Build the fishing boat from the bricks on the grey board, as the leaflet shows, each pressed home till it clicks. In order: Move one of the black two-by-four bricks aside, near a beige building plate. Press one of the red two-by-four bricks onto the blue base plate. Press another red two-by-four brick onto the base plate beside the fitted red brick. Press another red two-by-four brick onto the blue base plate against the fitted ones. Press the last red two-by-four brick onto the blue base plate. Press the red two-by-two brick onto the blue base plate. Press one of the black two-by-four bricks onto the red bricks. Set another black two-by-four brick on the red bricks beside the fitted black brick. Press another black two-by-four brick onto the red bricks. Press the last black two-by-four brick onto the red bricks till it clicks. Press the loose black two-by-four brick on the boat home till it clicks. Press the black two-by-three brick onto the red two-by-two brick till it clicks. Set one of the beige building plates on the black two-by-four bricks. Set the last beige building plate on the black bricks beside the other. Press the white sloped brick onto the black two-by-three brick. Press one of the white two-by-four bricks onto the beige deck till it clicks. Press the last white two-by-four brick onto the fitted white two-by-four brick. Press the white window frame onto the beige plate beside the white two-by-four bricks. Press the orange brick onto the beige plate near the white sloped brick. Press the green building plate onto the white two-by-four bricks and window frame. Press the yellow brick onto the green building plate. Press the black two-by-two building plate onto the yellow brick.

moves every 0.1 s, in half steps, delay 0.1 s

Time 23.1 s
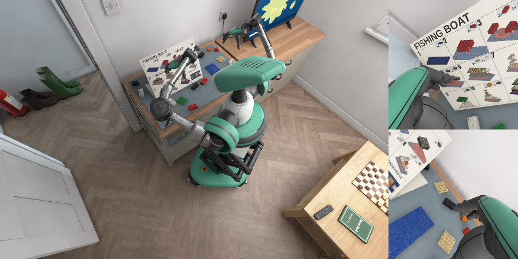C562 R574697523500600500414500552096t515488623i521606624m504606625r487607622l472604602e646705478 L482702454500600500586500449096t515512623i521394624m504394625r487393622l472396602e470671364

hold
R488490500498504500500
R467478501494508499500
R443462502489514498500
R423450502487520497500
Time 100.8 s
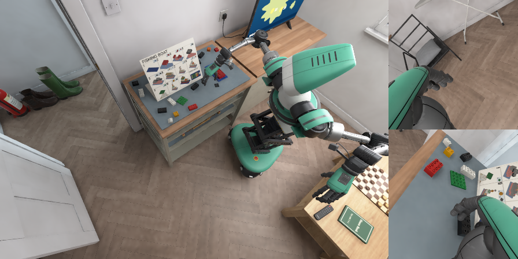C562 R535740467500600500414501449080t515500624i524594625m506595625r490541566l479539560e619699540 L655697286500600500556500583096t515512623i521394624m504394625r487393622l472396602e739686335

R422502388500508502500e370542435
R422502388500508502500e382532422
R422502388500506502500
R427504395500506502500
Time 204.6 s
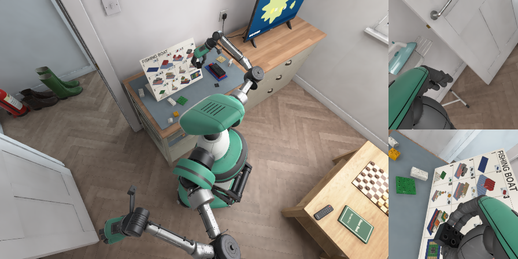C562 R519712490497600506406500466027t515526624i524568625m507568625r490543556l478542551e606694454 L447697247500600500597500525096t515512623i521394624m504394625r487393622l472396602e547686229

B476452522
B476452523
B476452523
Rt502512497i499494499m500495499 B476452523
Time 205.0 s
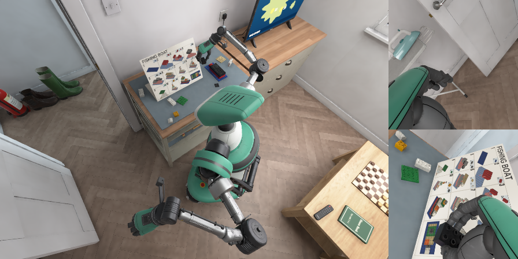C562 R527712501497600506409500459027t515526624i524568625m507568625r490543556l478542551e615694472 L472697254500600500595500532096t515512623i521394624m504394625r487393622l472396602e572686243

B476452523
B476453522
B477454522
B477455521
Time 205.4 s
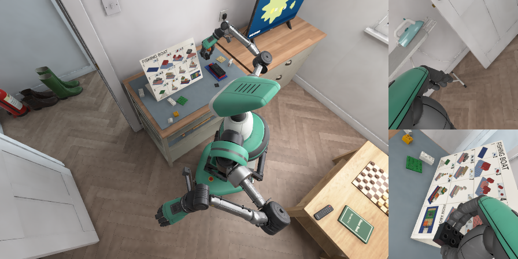C562 R534712514496600506412500453027t515526624i524568626m507568626r490543556l478542551e624694489 L499697264500600500592500539096t515512623i521394624m504394625r487393622l472396602e596686259

B478457520
B479459519
B481461519
B482463518
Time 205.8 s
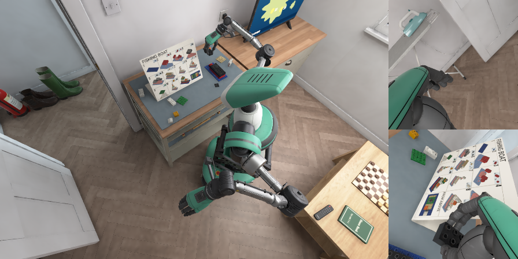C562 R539712524496600506415500448027t515526624i524568626m507568626r490543556l478542551e630694506 L516697272500600500590500544096t515512623i521394624m504394625r487393622l472396602e616686274

B483466516
B484469515
B485472513
B487475512
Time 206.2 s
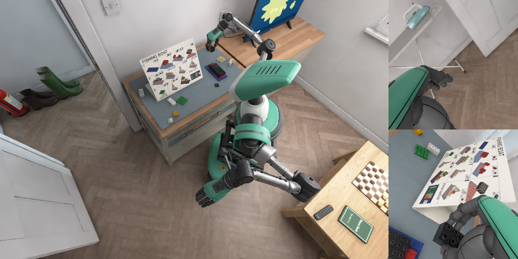C562 R542712533496600505417500444027t515526624i524568626m507568626r490543556l478542551e635694519 L532697281500600500588500548096t515512623i521394624m504394625r487393622l472396602e631686286

B489479510
B491482508
B492486506
B494490505
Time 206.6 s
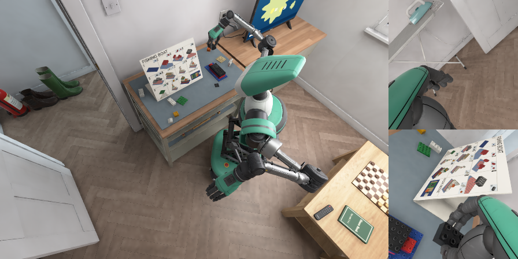C562 R545712539496600505419500442027t515526624i524568626m507568626r490543556l478542551e637694526 L541697286500600500586500550096t515512623i521394624m504394625r487393622l472396602e640686294

B497494504
B499497502
hold
hold
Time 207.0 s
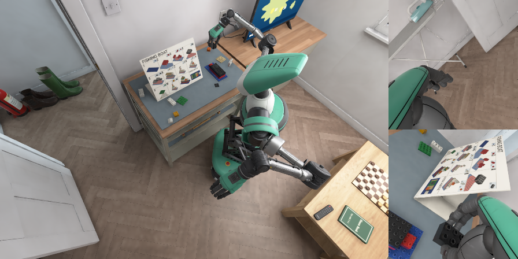C562 R545712540496600505419500441027t515526624i524568626m507568626r490543556l478542551e637694528 L544697287500600500586500551096t515512623i521394624m504394625r487393622l472396602e642686295

hold
hold
hold
hold
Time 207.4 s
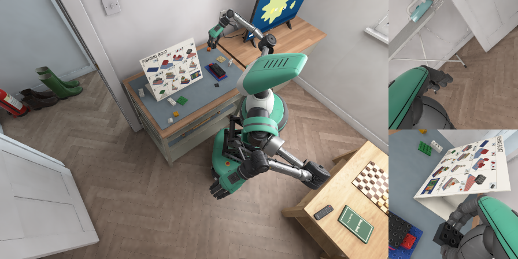C562 R545712540496600505419500441027t515526624i524568626m507568626r490543556l478542551e637694528 L544697287500600500586500551096t515512623i521394624m504394625r487393622l472396602e641686295

R499518496
R499538494
R496560493
R496574491
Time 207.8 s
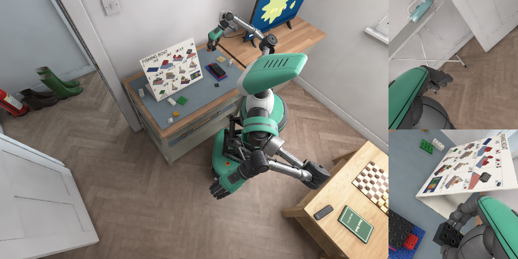C562 R544720539496600505419500441027t515526624i524568626m507568626r490543556l478542551e640694527 L544697287500600500586500551096t515512623i521394624m504394625r487393622l472396602e641686295

R496582489
R496578491502500500500
R498564492
R499548496
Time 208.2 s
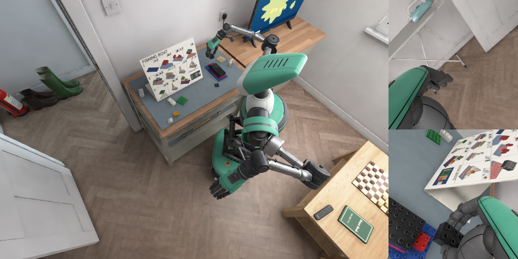C562 R544736537496600506419500441027t515526624i524568626m507568626r490543556l478542551e642693525 L544697287500600500586500551096t515512623i521394624m504394625r487393622l472396602e641686295

R500526498
hold
hold
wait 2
Ri499493498m499494498
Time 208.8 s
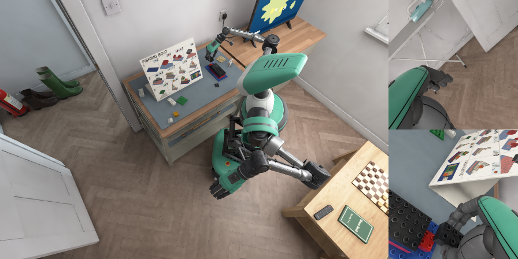C562 R543739536496600506419500441027t515526624i524568626m507568626r490543556l478542551e643693525 L544697287500600500586500551096t515512623i521394624m504394625r487393622l472396602e641686295

R500498500
hold
hold
hold
R506482499
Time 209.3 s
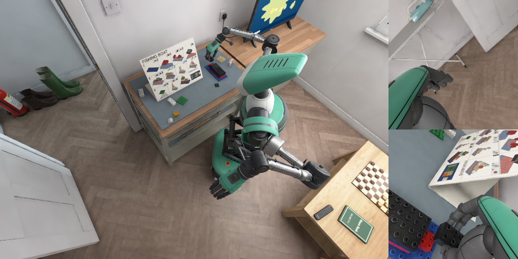C562 R543739536496600506419500441027t515526624i524568625m506568625r490543556l478542551e643693525 L544697287500600500586500551096t515512623i521394624m504394625r487393622l472396602e641686295

R512470498
R516488497
R516516497
R510520498
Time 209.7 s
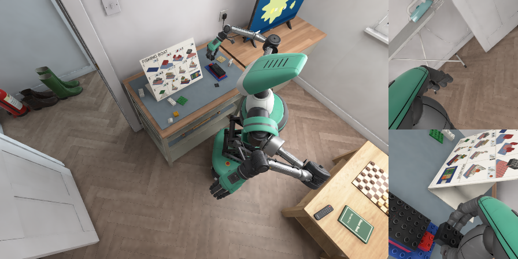C562 R546737536496600506419500441027t515526624i524568625m506568625r490543556l478542551e645692524 L544697287500600500586500551096t515512623i521394624m504394625r487393622l472396602e641686295

hold
hold
hold
R500504502493498506500t501521494i498488497m500490496r500500501l500500501
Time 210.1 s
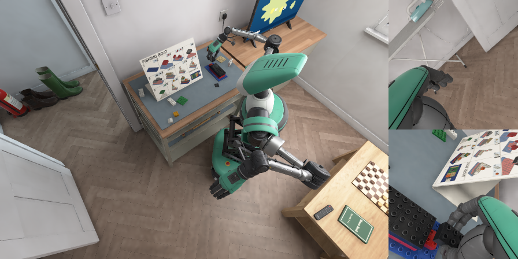C562 R547739536496600506419500441027t515526624i524568625m506568625r490543556l478542551e646692524 L544697287500600500586500551096t515512623i521394624m504394625r487393622l472396602e641686295

R501512504488494509500t503533487i498482494m499484493
R501524504t504537485i498480493m499482492
R500532500t504537484r500500499
R502532498i497480493l501500499
